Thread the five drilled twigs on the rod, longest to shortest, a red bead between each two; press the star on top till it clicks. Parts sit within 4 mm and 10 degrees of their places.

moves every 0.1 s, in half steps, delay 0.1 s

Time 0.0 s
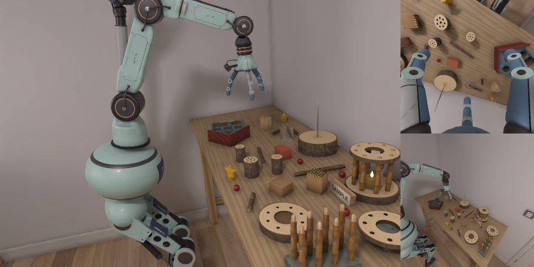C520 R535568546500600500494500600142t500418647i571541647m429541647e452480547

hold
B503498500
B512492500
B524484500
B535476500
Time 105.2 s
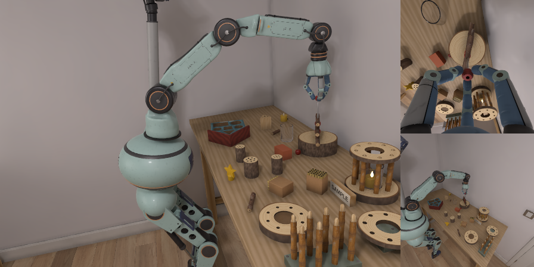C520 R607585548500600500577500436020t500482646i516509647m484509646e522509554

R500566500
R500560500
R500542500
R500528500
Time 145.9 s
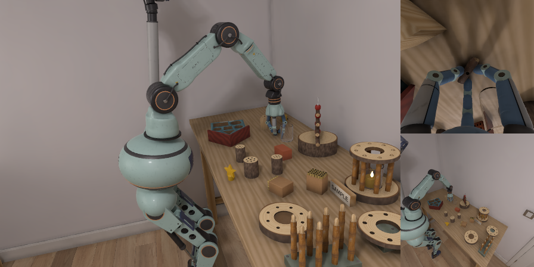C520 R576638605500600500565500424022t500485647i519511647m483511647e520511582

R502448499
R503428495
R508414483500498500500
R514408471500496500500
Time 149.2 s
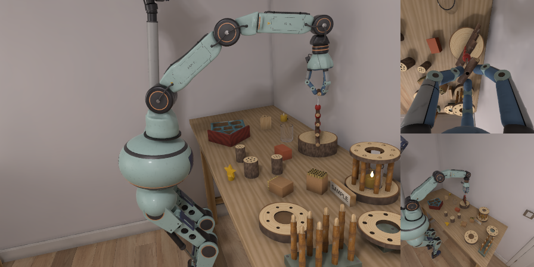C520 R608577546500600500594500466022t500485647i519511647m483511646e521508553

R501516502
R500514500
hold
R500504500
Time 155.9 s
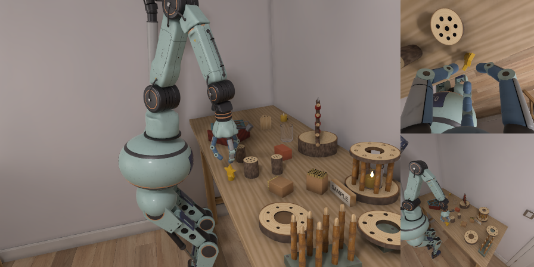C520 R508618505500600500429500430040t500472646i524514647m476514646e481480541

R503512497500498500500t500501500i497498499m502499500
R505528494t500505499i492496497m506496498
R505544494500498500500t500502500i497498499m502499500
R501552498t500505499i493496498m506496498
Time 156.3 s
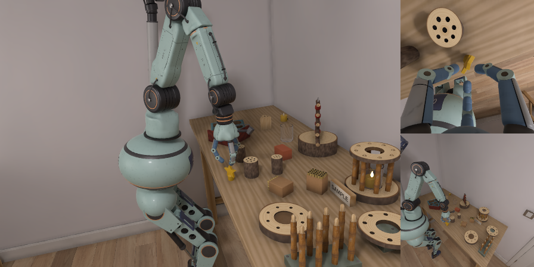C520 R509623504500600500429500429031t500475646i519511645m480512645e485483537

R500544500t500499500i503501501m498501501
R500528500500500500500t500499501m498501501
R500514500
hold
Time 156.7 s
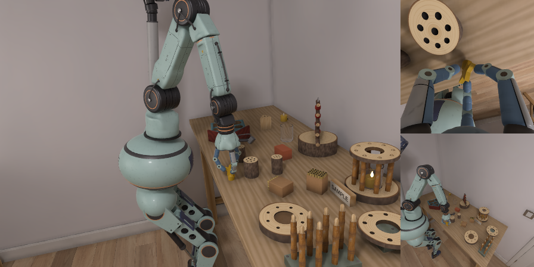C520 R509630504500600500430500429033t500475647i521512646m479512646e490487532

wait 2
Rt500504501i497499501m503498501
hold
Rt500505501
Rt500505500i496498500m504498499
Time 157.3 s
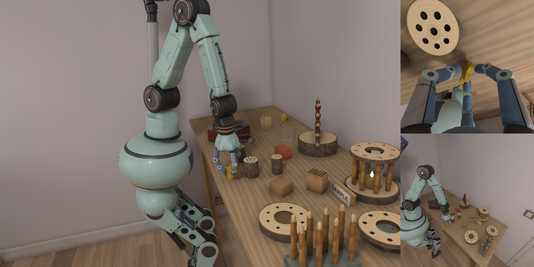C520 R509630504500600500430500429029t500478648i520512647m480511647e490487532

Rt500505500i496498500m504498499
Rt500506499i496498499
Rt500507499
Rt500507499i499499500
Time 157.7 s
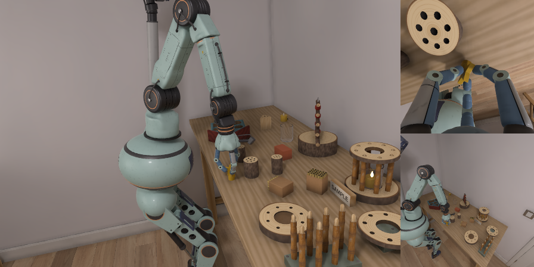C520 R509630504500600500430500429019t500485648i516510647m484509647e490487532

Rt500507498i499498500m501499500
Rt500508498i498497500m502497500
Rt500509497i497495499m503495500
Rt500510496i497494498m503494499
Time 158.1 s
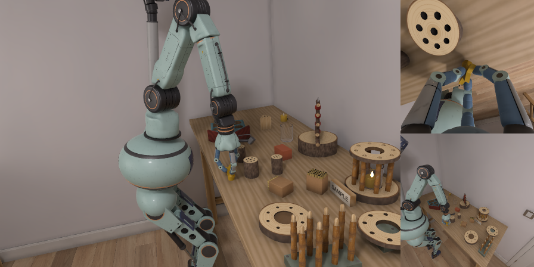C520 R509630504500600500430500429016t500488648i515510647m485510648e490487532

R500498500t500512494i497493497m503493498
R500488500i497492497m501493497
R500474500
R502448501
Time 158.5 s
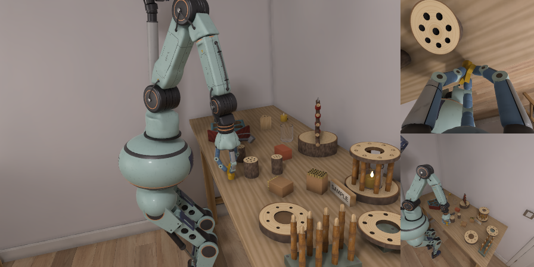C520 R509627504500600500430500429015t500489648i515510647m485510647e488485534

R508426506
R522414512
R541412519
R561424530
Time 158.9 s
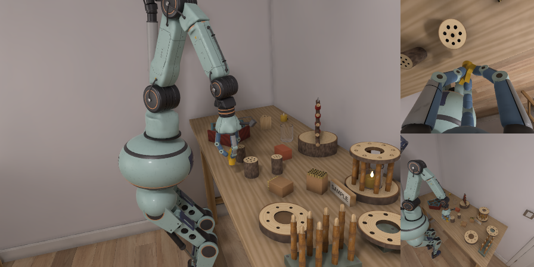C520 R514609507500600499430500429016t500489648i515510647m485510647e477478546

R573438537502502501500
R583452540502504499500
R590460542
R590462544502502499500
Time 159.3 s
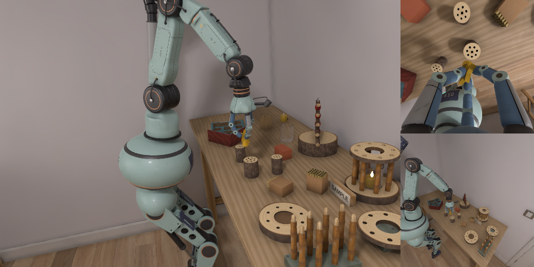C520 R531598515500600499428499430016t500489648i515510647m485510647e477477551

R590462544
R590462544502502499500
R588462543
R588462543502502499500
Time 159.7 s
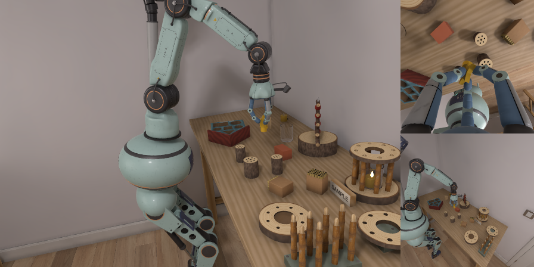C520 R551589525499600500427499431016t500489648i515510647m485510647e483479552

R590462542
R588464543499504498500
R588464543
R590462544502502499500
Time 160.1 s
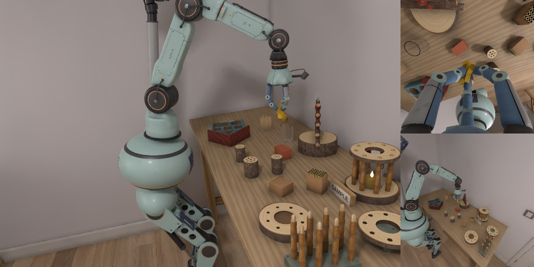C520 R570581535500600499426499433015t500489648i515510647m485510647e492484553

R590462544502502499500
R587462541
R587462541
R583466540501502498500
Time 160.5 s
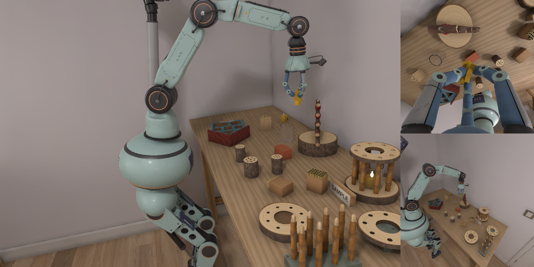C520 R590572544499600500425499434015t500489648i515510647m485510647e505492554

R571470535
R552478526500502500500
R531486514
R514494506
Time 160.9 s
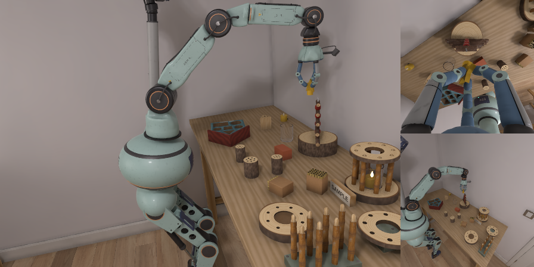C520 R601567550499600500424499435015t500489648i515510647m485510647e515501556

R504498501
hold
hold
hold
R511502495
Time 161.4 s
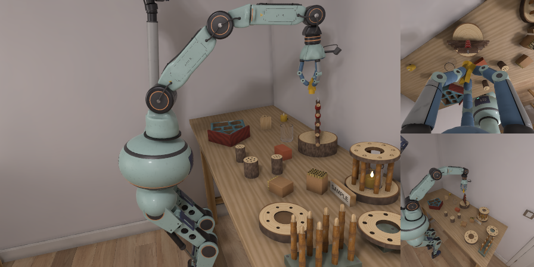C520 R602567550500600500424500435015t500489648i515510647m485510647e515502556

R521504487
R527512486
R523514487
R512520492
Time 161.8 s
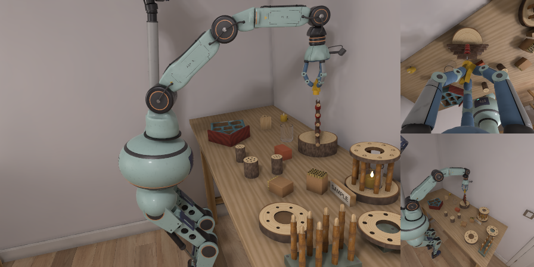C520 R607569548499600500424499435015t500489648i515510647m485510647e520507554

R503522497
R500520500
R500518500
R500512500
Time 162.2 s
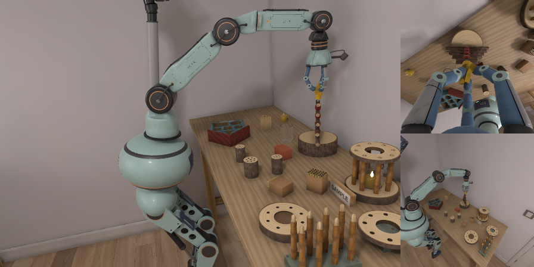C520 R607574547500600500424500435015t500489648i515510647m485510647e521508554

hold
hold
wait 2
Rt500506497i499496499m500499500
Rt500499500i499500500m501500500
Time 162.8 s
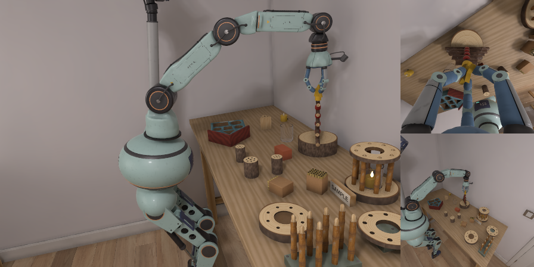C520 R607574547500600500424500435016t500489648i515510647m485511647e521508554

Rt500498500i502501500m498501500
Rt500496500i504502500m496501500
Rt500486499i510505500m490504500
Rt500475498i519509499m481509499
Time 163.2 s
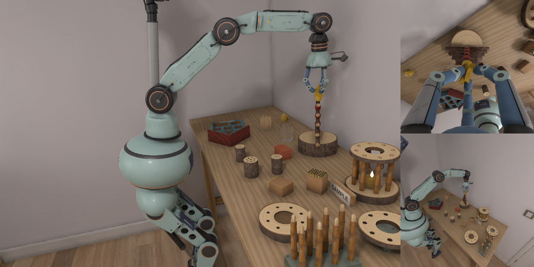C520 R607574547500600500424500435026t500482648i519513647m481513647e521508554

Rt500472499i523512500m477512500
Ri514508499m485508499
Rt500492500i507504500m494503500
hold
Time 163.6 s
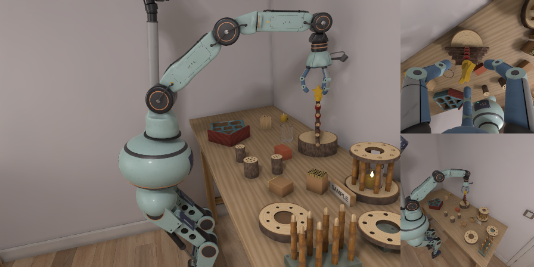C520 R607574547500600500424500435074t500455647i539523647m461522647e521508554

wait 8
R500506500
R500514500
R502520501
R501524502
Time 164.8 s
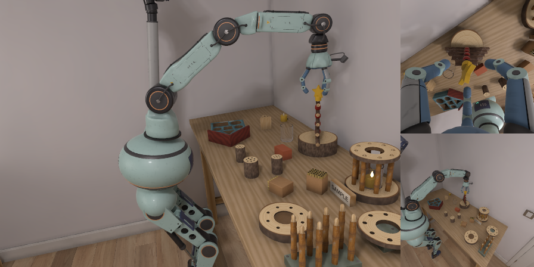C520 R607576547500600500424500435074t500455647i539523647m461522647e521508554

R500528500
R500528500
R500528500
R502526501
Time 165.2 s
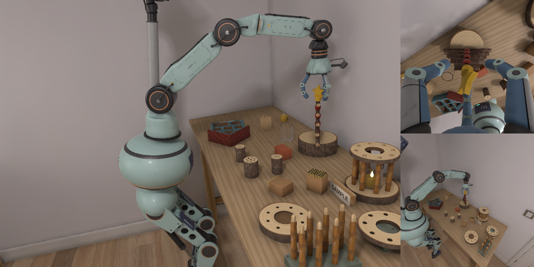C520 R607582547500600500424500435074t500455647i539523647m461522647e522509554

R501528502
R500528500
R500526500
R500526500
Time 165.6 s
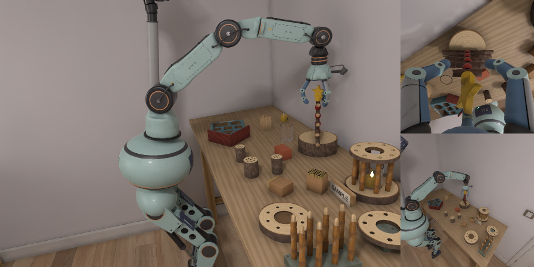C520 R608588548499600500424499435074t500455647i539523647m461522647e522510554

R500526500
R502524499
R502522499
R500522500
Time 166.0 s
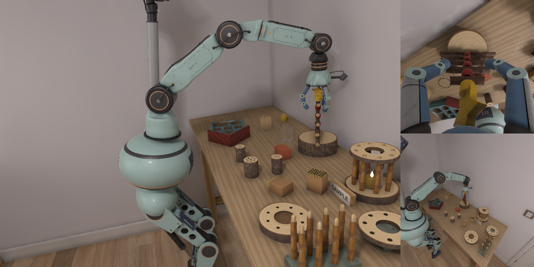C520 R608593548500600500424500435074t500455647i539523647m461522647e523511554

R498526501
R500534500
R500536500
hold
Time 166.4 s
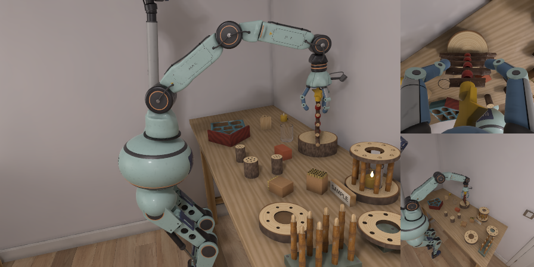C520 R608593548501600500424500435074t500455647i539523647m461522647e523512554

R500536500
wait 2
R500524500t500512500i490494500m510494500
R500508500
R500488500t500513500i489493500m511494500
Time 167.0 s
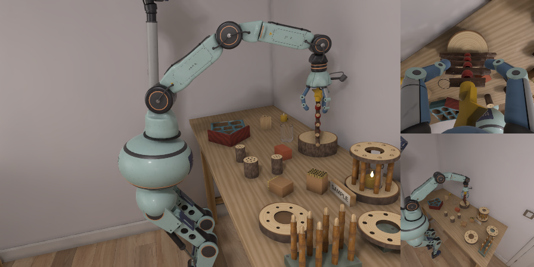C520 R608593548500600500424500435063t500461647i535520647m466520647e523512554

R500464500t500513500i489493500m511494500
R500446500t500512500i489493500m511494500
R500444500t500504498i495497498m505497498
R500452500t500510496i487493494m512493494
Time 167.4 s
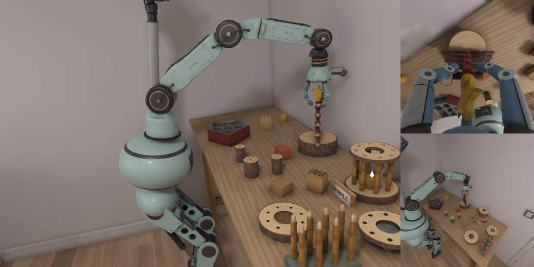C520 R608585548500600500424500435033t500477647i522512647m479513647e522510554

R500462500t500516493i480489490m519489490
R500474500t500518493i478487489m522487489
R500484500t500514493i482488489m517488490
R500486500t500510495i494493496m507492496
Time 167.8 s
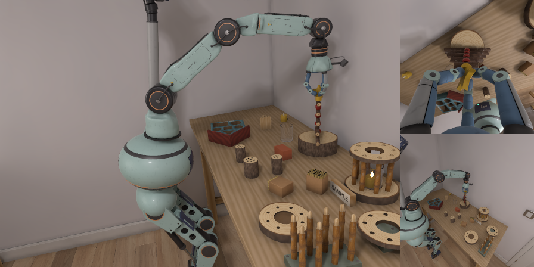C520 R608578547499600500424499435006t500486644i506507641m494507640e521509554

R498484499t500509497i499495500m501495500
R498484499t500506498i504497502m496497502
R498486499t500503499i506498502m494498502
Rt500502499i507498502m493498502
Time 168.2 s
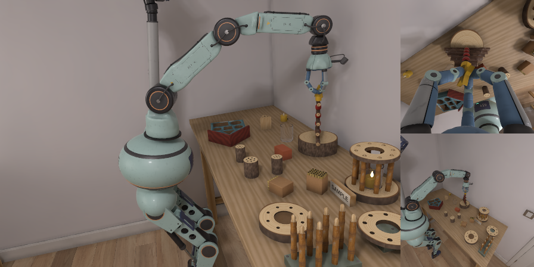C520 R607576547500600500424500435008t500485645i509507643m492507643e521508554

Rt500501500i507499502m493499502
R501500502t500499500i505500501
Rt500499500i504500501m496500501
Ri502500501
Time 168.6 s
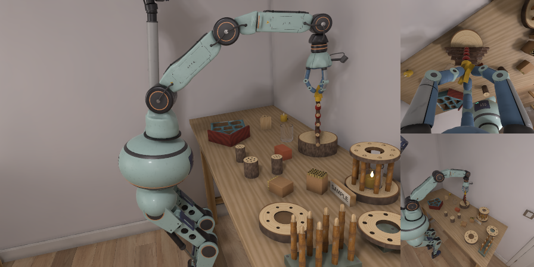C520 R607575547500600500424500435018t500484645i515509645m486509645e521508554

Rt500499501i500500501m499500500
Rt500501502i502501501m502498501
Rm502498501
Rt500504501
Rt500505500m504497500
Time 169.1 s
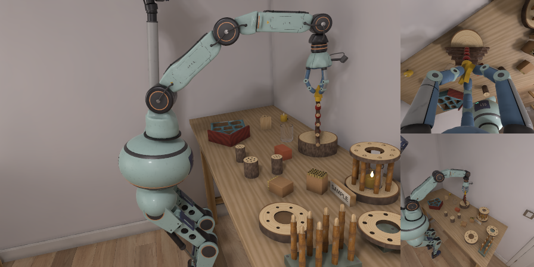C520 R607575547500600500424500435018t500485647i517510647m486510647e521508554

Rm504496500
Rt500500499m504496499
Rt500504498i496497499m503496498
Rm503496497
hold
Ri498498499
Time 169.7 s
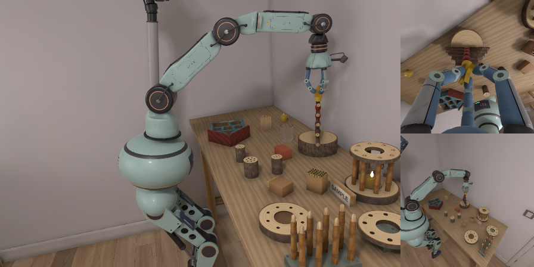C520 R607575547500600500424500435014t500487647i515510646m488510647e521508554

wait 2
R500498500
R500494500
R500492500
R500492500
R500494500t500505498i500498499m501495499
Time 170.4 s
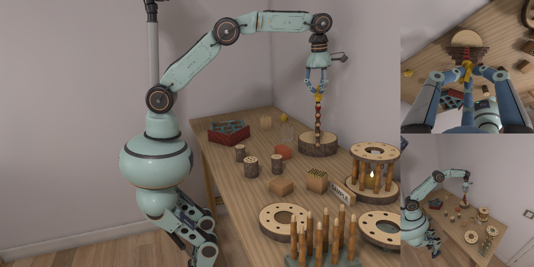C520 R607574547500600500424500435014t500487647i515510646m489509646e521508554

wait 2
Rt500504498m500497499
Rt500501500i500499500m500499500
Rt500499500i501501500m499501500
Rt500497500i503502500m497501500
Rt500495500i505503500m495502500
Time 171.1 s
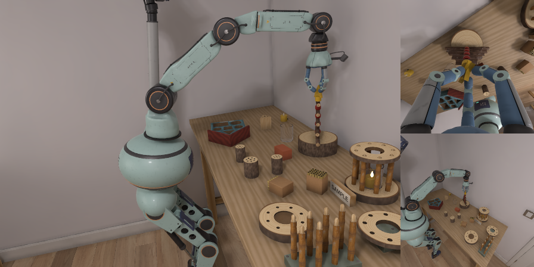C520 R607574547500600500424500435016t500486648i515510646m488510647e521508554

Rt500482499i515508500m484507499
Rt500482499i513506501m484507500
R500500500i508503501m488505500
Rm495502500
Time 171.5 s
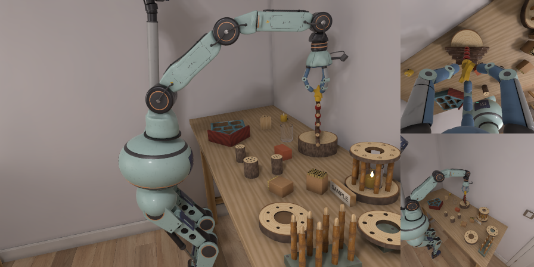C520 R607574547500600500424500435047t500468647i528517646m474516646e521508554

Rt500499500
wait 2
R500498500
R500490500
R500478500
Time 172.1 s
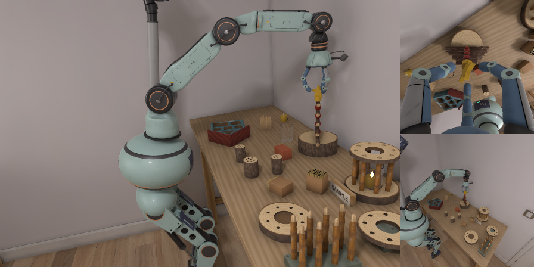C520 R607573547500600500424500435051t500466647i529517647m471517646e521508554

R500460500
R500444500
R500436500
R500434500
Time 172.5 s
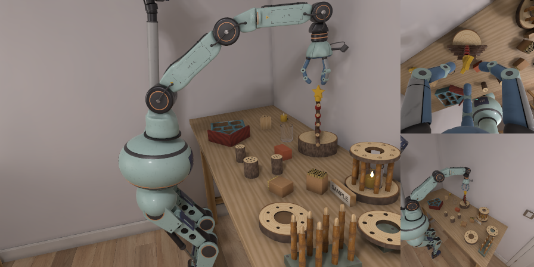C520 R607561547500600500424500435051t500466647i529517647m471517646e521509554

R498448501
R498470501
R500488500
hold
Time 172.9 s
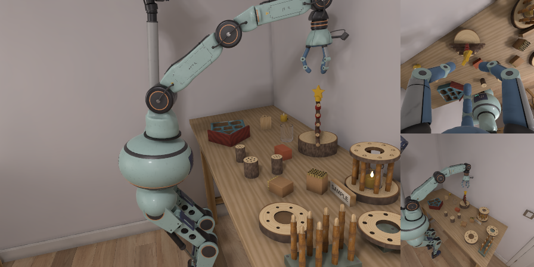C520 R607554547500600500424500435051t500466647i529517647m471517646e523511553

R500500500
hold
hold
hold
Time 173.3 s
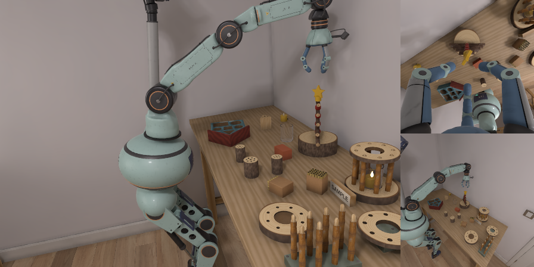C520 R607554547500600500424500435051t500466647i529517647m471517646e523511553

hold
hold
hold
hold
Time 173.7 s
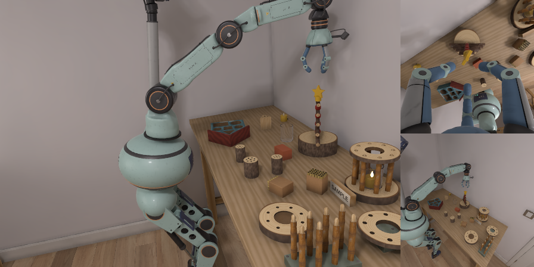C520 R607554547500600500424500435051t500466647i529517647m471517646e523511553

done
